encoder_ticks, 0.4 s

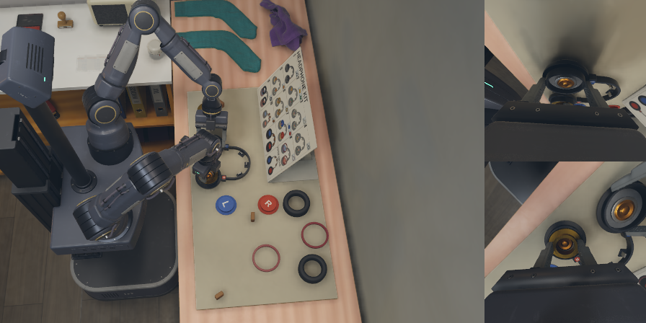R joints -26 41 7 104 -27 50 88, 400 -5 56, -2 1 -100, 58 81 0, 47. L joints 19 35 22 110 -4 42 -96, 419 120 44, -7 -50 -86, 99 -15 0, 76. Torso joints 459. Base. Camera 441 -787 1706, 4 44 -90, 100 -8 1
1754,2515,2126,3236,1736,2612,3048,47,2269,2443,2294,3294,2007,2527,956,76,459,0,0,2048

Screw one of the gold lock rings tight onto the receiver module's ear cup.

1753,2515,2122,3234,1740,2612,3062,38,2268,2442,2293,3296,2008,2523,960,68,459,0,0,2048
